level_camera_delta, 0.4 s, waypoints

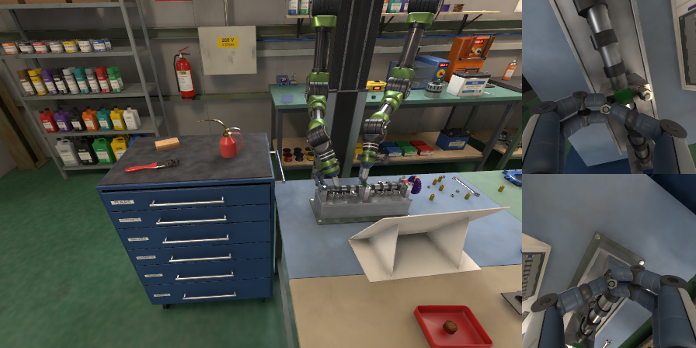R 264 648 847, 0 100 0, -63 0 78, 2, tips 0 -9 129, 12 11 130, -12 8 130. L 442 648 906, 1 100 1, -36 1 -93, 2, tips 0 9 129, 12 -12 130, -12 -7 129. Base. Camera 802, -1 56 83, 100 2 0

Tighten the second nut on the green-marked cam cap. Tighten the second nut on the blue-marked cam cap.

R500500500500494500498t500501500i500499500m500499500 L502500497500494500498t500499500i500501500m500501500 B500500500
